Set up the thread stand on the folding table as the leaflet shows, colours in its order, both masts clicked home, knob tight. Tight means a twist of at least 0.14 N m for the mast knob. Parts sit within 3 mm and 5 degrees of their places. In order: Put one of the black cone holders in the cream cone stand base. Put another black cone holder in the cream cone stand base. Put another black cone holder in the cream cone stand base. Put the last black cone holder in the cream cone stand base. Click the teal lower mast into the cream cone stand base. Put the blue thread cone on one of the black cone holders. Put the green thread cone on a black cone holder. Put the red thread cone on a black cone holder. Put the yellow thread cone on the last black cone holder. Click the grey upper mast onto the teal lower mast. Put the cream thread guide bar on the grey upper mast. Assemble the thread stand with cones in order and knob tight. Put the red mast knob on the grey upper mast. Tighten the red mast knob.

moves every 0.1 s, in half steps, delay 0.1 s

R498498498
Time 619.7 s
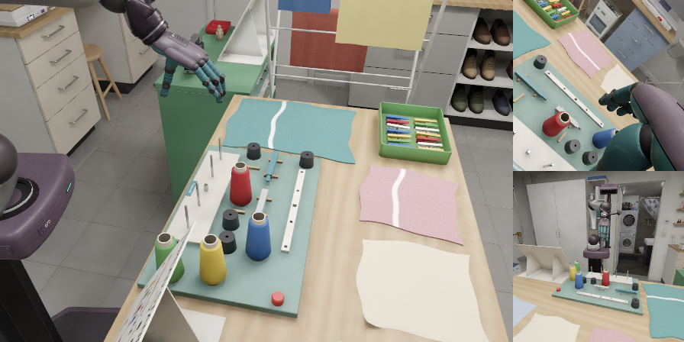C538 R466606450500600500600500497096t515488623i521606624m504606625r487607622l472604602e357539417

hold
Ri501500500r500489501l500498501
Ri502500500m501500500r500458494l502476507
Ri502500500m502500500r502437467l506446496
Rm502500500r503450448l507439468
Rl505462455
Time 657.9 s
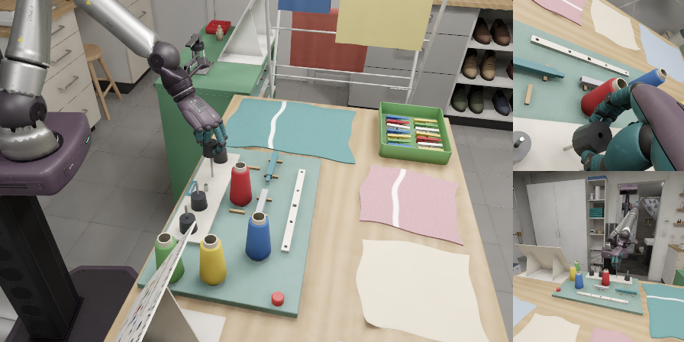C538 R471655472501600501579500439032t515524624i524570625m506571625r490542556l478542551e379556516

R498540496
R498558498
R498572498
R498572498
R498566498
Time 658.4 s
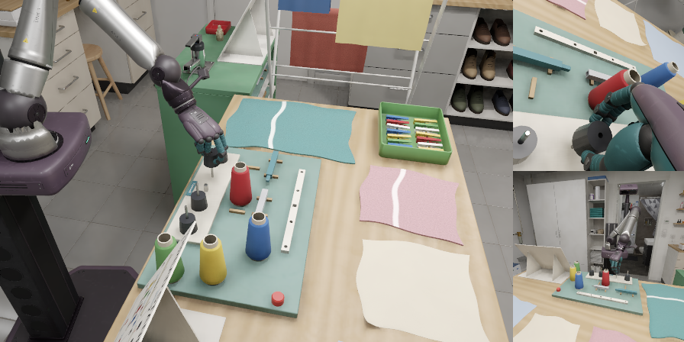C538 R471665472501600502579500439032t515524624i524570625m506571625r490542556l478542551e387559517

R498548498
R498534498
R498518498
R498508498
hold
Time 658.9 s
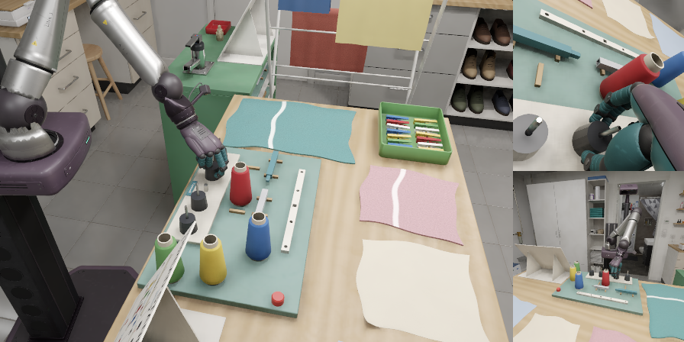C538 R471674472502600502579500439032t515524624i524570625m506571625r490542556l478542551e392561517

hold
R498500498t501512498i499494499m500495499r500501500
R498498498t500504499i500498499m500498499
R498482498t500499500i500501500m500501500r500499500
R500462498502500500500r500499500
R510430501504496498500t500498500i500503500m500502500
R522408504508492497500t500499500i500501500m500501500
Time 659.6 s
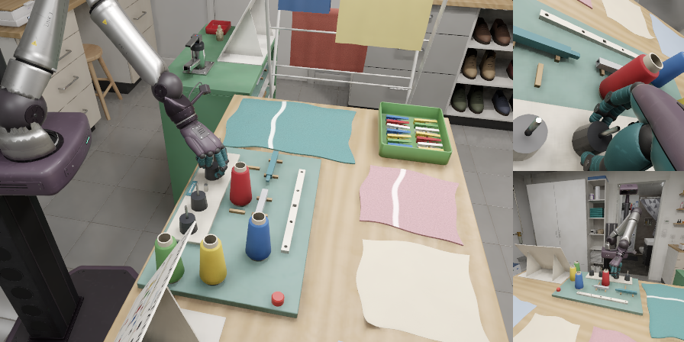C538 R471671472502600502579500439036t515522624i524572625m506573625r490542556l478542551e389559516

R549416511516484494500t500496500i500504500m500504500
R570438517523478492500t500499500i500501500m500501500r500499502l500499502
R584468520527474487500r500499503l500499503e548456375
R588486519529472485500t501502500i500499500r500499508l501498507e564470371
R584498520527472485500t501503500i500499500m500499500r500499508l501498507e570484372
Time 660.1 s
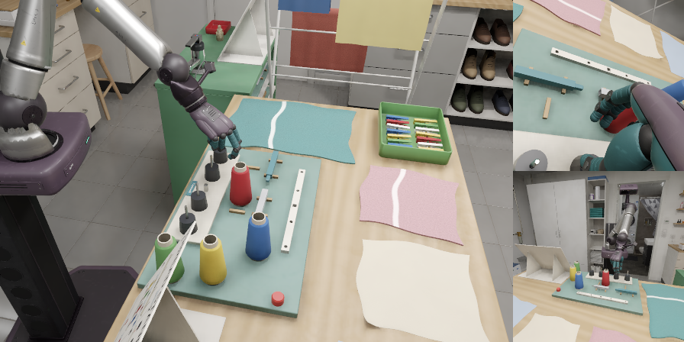C538 R483659475505599515586503449040t515520624i524574625m507575625r490541559l478541553e392550497

R582504520527474485500t501508499i499496500m500496499r500500504l501499504e573494370
R582506520527474487500t500502500i500499500m500499500r500500502l500500502e573506364
R586510520529474487500t500507499i500496499m500496499r500500499l500500499e578518354
R589512521529472485500t499501501i500496500m500496501r500500501l500500501e581534345
R584526520527474485500r500500501e582552339
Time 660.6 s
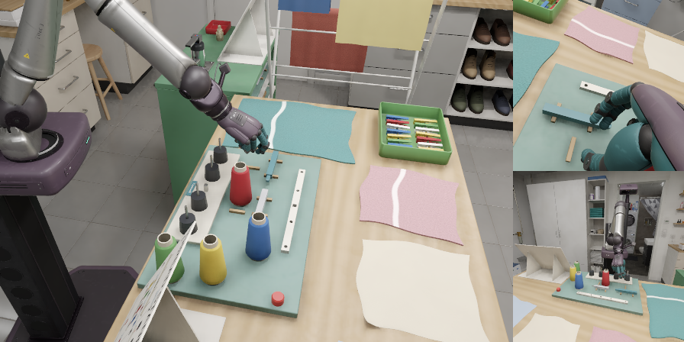C538 R500660480508594533594503467029t515527624i524571625m507571625r490540565l478539559e407551472

R572538517525478487500t500499500i500501500m500501500e577566344
R549542509519486490500t501507499i500497500m500497499r500500499l500500499
R528538503t500499500i500499500m500498500r500500501l501500500
R510526501t500498500r500500501
Rr500500501l500500501
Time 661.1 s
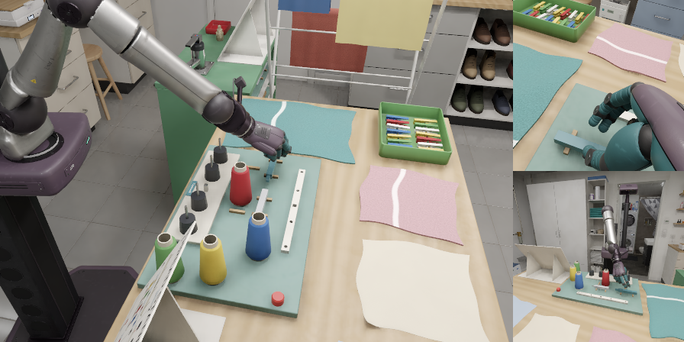C538 R512667483510589546598500479024t515529624i523567625m506567625r490540566l479539559e417562448

hold
hold
hold
hold
hold
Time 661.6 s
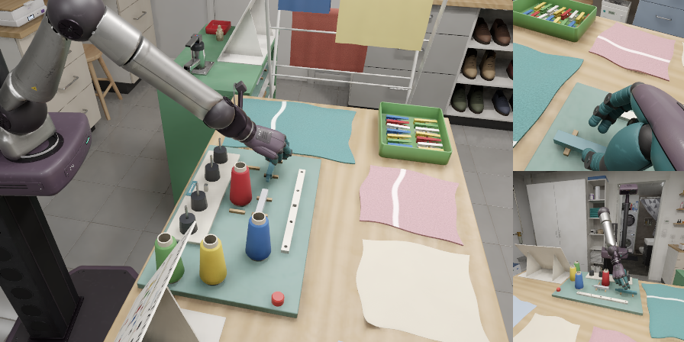C538 R512669483510588546598500479026t515526624i523567625m506567625r490540566l478539560e418563445

hold
hold
R498500502
hold
hold
R498498500
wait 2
R498512498
R498528498498498500500
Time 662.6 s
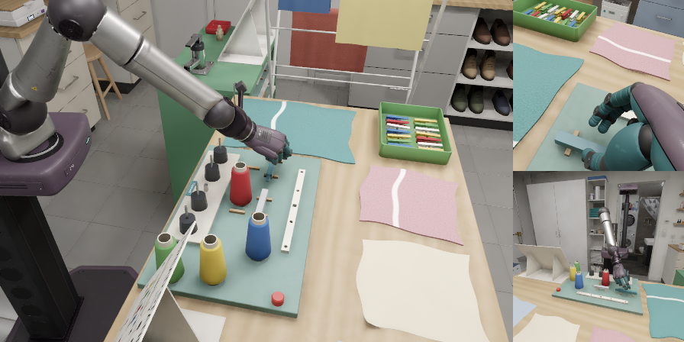C538 R512669484510588546598500479026t515526624i523567625m506567625r490540566l478539560e418563445

R498542498
R498544498
R498540498
R498530498
R498518498
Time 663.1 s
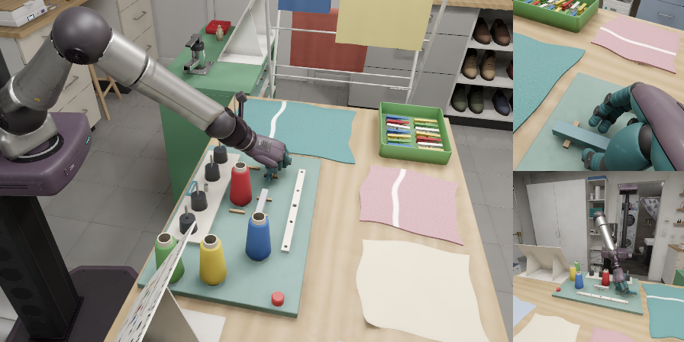C538 R512677484509589546598500479026t515526624i523567625m506567625r490540566l478539560e422572435

hold
R498502500
Rt500504500i500496500m500495500
hold
Rt500504500i500496500m500495500
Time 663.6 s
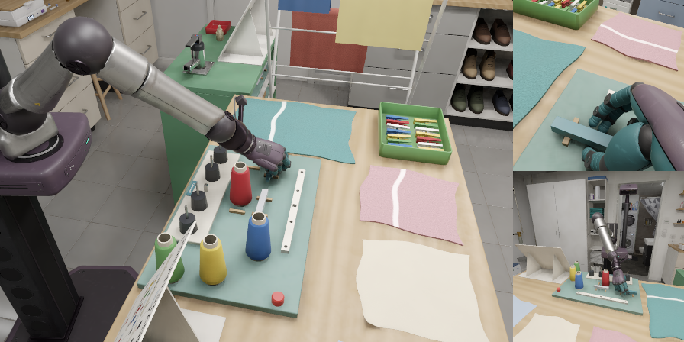C538 R512678484510588546598500479020t515529624i523565625m506564625r490540566l478539560e422574433

Rt500504500i500496500m500495500
Ri500496500m500495500
Rt500503500i500495500m500494500
Rt500499500i500495500m500499499
Ri500495500
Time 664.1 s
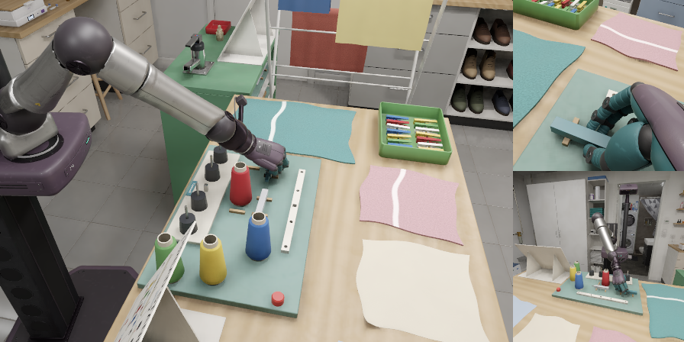C538 R512678484510588546598500479013t515530625i524559626m507558626r490540566l478539560e422574433

Rt500506498i500499499m500496498l501500499
Rt501514496i499497498m499493498r500500497l501500498
Rt502519494i499495497m499491497l501500497
Ri499493497m499491496r500500497
R498496500t501517495r500500497l501500497
